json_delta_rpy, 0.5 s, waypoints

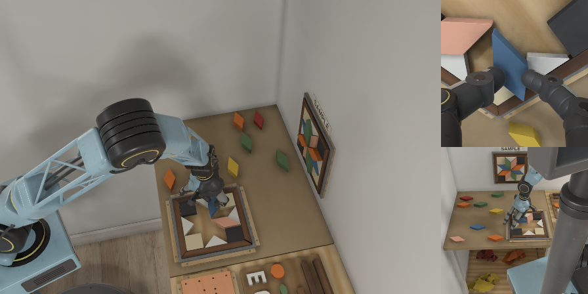R 640 -26 66, 12 5 -99, -44 90 -1, 16, tips 0 -22 176, 30 111 167, 0 17 179, -30 111 167. Base. Camera 255 -829 1376, 31 58 -76, 86 -51 -4

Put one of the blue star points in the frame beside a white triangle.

{"arm": {"position": {"x": 0.5, "y": 0.0, "z": -10.0}, "grip": 0.01, "thumb": {"thumb_x": 0.0, "thumb_y": 3.7, "thumb_z": -0.9}, "index": {"index_x": 0.0, "index_y": 0.1, "index_z": -0.1}, "middle": {"middle_x": 0.0, "middle_y": -5.3, "middle_z": -1.6}, "ring": {"ring_x": 0.0, "ring_y": -0.3, "ring_z": 0.2}}, "base": {"forward": 0.3, "left": 0.0, "turn_left": 0.0}}
